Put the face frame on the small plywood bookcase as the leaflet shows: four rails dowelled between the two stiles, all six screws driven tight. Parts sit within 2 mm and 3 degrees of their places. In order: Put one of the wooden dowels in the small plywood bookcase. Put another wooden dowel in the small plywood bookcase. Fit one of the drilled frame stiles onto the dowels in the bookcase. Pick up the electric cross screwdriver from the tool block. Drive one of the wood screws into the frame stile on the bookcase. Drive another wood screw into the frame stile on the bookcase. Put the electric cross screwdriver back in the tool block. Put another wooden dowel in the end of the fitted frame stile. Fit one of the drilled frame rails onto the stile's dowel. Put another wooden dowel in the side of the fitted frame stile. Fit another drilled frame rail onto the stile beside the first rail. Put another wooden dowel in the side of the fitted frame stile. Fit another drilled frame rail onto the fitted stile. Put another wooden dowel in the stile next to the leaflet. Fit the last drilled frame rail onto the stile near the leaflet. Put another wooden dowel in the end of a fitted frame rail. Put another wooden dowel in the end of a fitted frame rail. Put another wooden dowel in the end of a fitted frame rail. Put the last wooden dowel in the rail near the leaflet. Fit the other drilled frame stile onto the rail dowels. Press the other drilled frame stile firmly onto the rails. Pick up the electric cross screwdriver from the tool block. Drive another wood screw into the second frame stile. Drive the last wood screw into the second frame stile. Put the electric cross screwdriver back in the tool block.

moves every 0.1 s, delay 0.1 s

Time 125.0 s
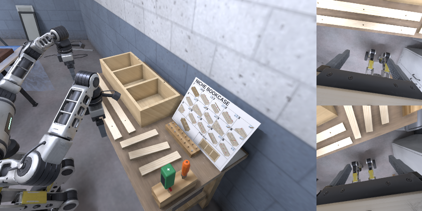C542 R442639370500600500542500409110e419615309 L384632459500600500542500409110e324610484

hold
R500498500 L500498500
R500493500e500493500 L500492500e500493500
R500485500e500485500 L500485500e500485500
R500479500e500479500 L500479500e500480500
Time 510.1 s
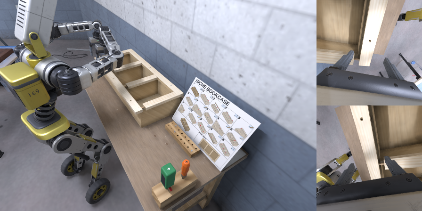C542 R405655533485598491584517552088e441616473 L385655565485598491416482448088e324606552

R501507501499500503500 L501506501498500502500
R502514501497500506500 L502514502496500505500
R504522502494500509500 L504522503495500509500
R504526503493500511500 L504525503494500511500
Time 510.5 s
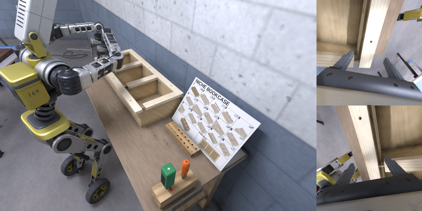C542 R406659533479597487582524551088e441618473 L386659566480597487417476449088e327607552

R502526502494500510500 L502525502494500510500
R499523501496500507500 L500523500496500507500e518509496
R496520499 L497521498498500503500
R495518497 L495518497
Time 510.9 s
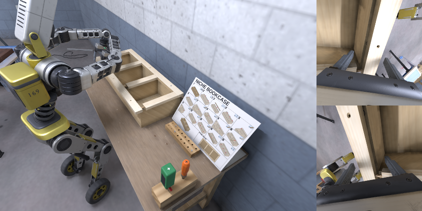C542 R406670534467592479578539549088e437624475 L386670566467592479422461451088e338612550

R495515497 L494514498
R496511497 L496510498
L498506499
hold
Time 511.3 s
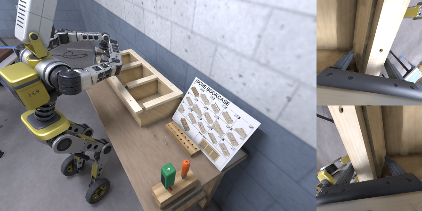C542 R404676533467592480578539549088e437628474 L384676565467592479422461451088e336615550

R500500500
hold
hold
hold
L500500499
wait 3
R500500500499500501460 L500500500500500501460
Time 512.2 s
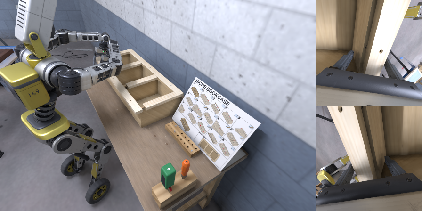C542 R404676533467592480578539549088e437628473 L384676565468592479422462451088e335615550

R500500500499500502460 L500499500499500502460
R500499500499500502460 L501499500499500502460
R499500499499500502460 L499500499499500502460
R498501498499500503460 L498501499499500503460
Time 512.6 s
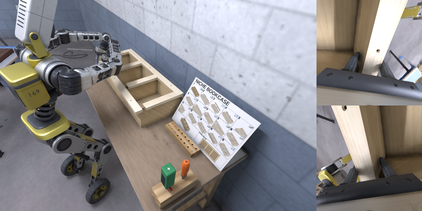C542 R405675533467592480578539549058e436628474 L385675566468592480421462451054e337615550

R498501499498500504460 L498501499498500505460
R498501499497500504460 L498501499497500505460
R499501499497500505500 L498501499497500505500
hold
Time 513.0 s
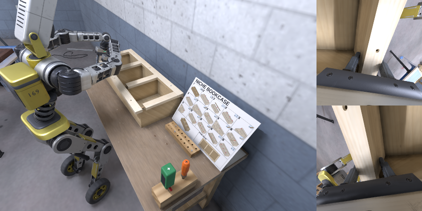C542 R405675534467592479578539548056e436628474 L385675566467592479421461452052e338615550

R499500498 L499501499497500506500
hold
L498501498
hold
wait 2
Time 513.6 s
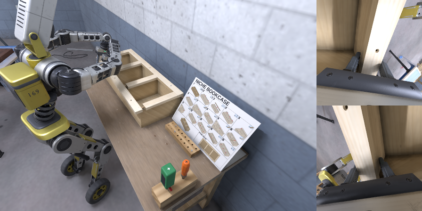C542 R405675534466592479578539548055e436628474 L385675566466592479422460452051e338615549

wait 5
R498500498498496507500 L499500499496503504500
R498499498499492510500 L499500499494506504500
R498499498500489511500 L499499499493509504500
R498499498501487511500 L500498499492512503500
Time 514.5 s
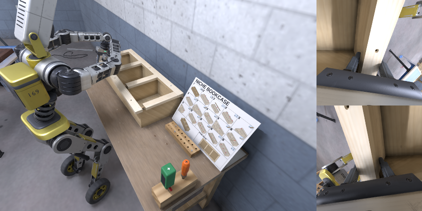C542 R405675534464591478576542550055e435627474 L385675566466591478421459454050e339616549

R498499498501487511500 L500498499491514502500
R498499498501487512500 L500498499491513503500
R498500498500489510460 L500499499493510503500
R498501498500493507460
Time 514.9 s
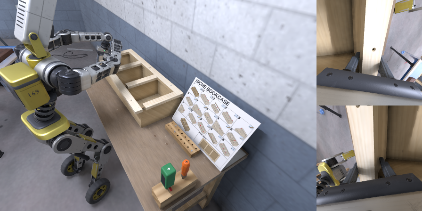C542 R405674534460588476566546560058e433627475 L386674566463590477416457467052e341616548

R498501497499494506460
hold
hold
hold
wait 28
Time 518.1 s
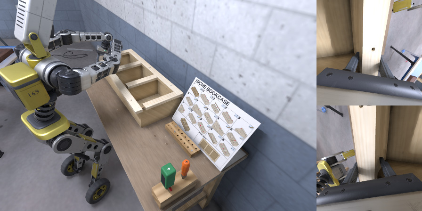C542 R405674534459588476564547561059e433627476 L386674566463590477415457469052e342616548

hold
R498501497499495506518 L500500499496505503518
hold
hold
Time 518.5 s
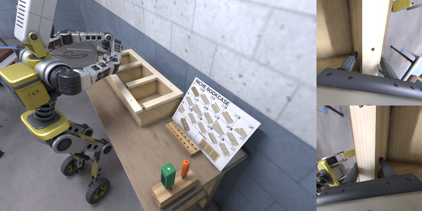C542 R405674534458587476563547562073e433627475 L386674566462589476415456471070e342616548

hold
R501497499499499501500 L500498500500500501500
R504494501499501500500 L503493502501498500500
R507486504499503498500 L505484504503496498500
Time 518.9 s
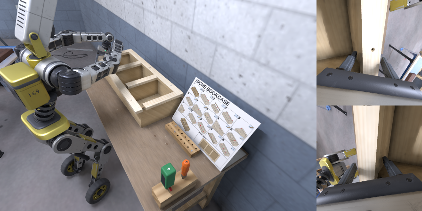C542 R405673534456586473560550562077e432626476 L386673566460588475416454472070e344616547

R509476505499506494500e498491502 L507473504507493495500e492482503
R510468503501507490500e513480497 L508466501509491492500e481477507
R510464497505506486500 L507463494510490489500e473478508
R515469486507504485500 L509468482509490490500e475483506
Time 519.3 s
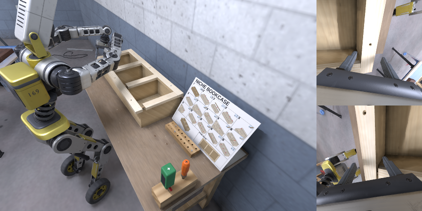C542 R409662535464591478570542557077e434621476 L389661567471594481416466459070e340609549

R523480473506499489500e544490474 L515481469507491493500e489490503
R533491462504495494500e549485466 L522493460504491497500e504497499
R539498456502492498500e545489460 L525498456502490499500e512498496
R541500453501491499500e542492456 L525500454501490499500
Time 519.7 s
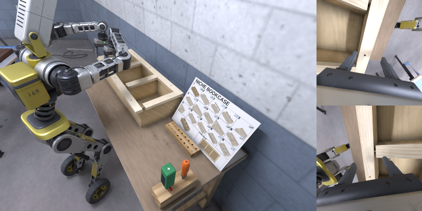C542 R420654522478597485574526563077e453614465 L397654553481597487420478444070e335604550

R541501453500491499500e537493454 L525500455501491499500
R541501452500491499500 L525500454500491499500
R541502452500490499500 L525500454500490499500
R541501453501490499500e523497451 L525501455501490499500
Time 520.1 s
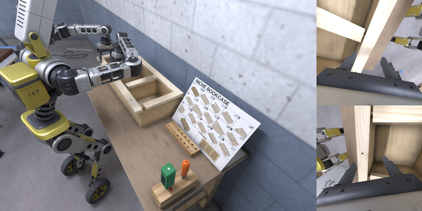C542 R438655502482597484565524572077e469612445 L408654533485598487429480433070e343604547

R540501455501491499500e517491451 L525501455501491499500
R534501461500493500500e512492456 L525500455500491499500
R524501472500495500500 L524500456500490499500
R514500484500496500500 L521500463501492499500
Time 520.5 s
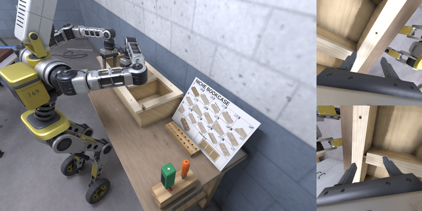C542 R454655484485598484556522580077e477610424 L419654513488598486439481423070e355604542

R506500494 L515500473500495499500e516496488
L509500484500497499500
hold
hold
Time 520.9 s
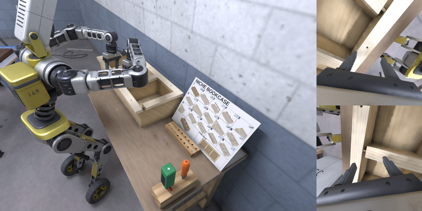C542 R456655481485598484554522581077e478610420 L425654502490598486444483419070e363603536

hold
L500500500
B500500497
B500500486
